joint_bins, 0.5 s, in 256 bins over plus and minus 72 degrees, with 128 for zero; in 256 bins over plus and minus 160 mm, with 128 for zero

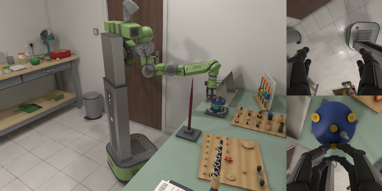R joints 44 9 76 19 47 -130 126, 443 -546 125, 0 0 -100, -53 -85 0, 11, tips 19 -14 146, 18 12 146, -18 4 145, -18 -5 145. L joints 99 -60 96 77 119 149 110, 37 471 124, 0 0 -100, 0 -100 0, 126, tips 18 74 147, 18 -74 147, -18 -74 147, -18 74 147. Torso joints 700. Base. Camera -688 -1599 820, 42 81 -41, 88 -48 -3

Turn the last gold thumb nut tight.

127 128 132 122 126 132 151 0 128 128 128 128 128 128 128 128 128 128 128 128 128 128 128 128 128 128 128 255 128 128 128 128 128 128 128 128 128 128 128 128 128 128 128 128
